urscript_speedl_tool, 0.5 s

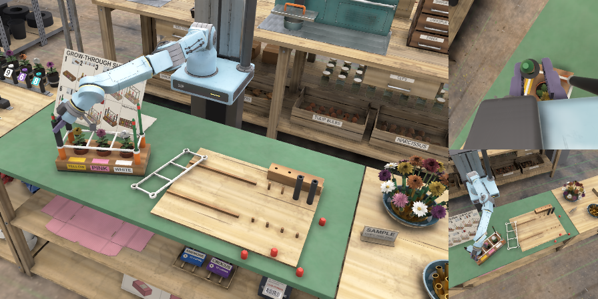R -546 870 1161, -68 68 -27, -37 0 93, 28. Base. Camera 1064, 3 63 78, 100 -5 0

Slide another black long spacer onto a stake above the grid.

speedl(in_tool([-0.001, -0.005, -0.020, 0.00, 0.00, 0.00]), a=5)
rq_move(143)
set_base([0.000, 0.000, 0.000])
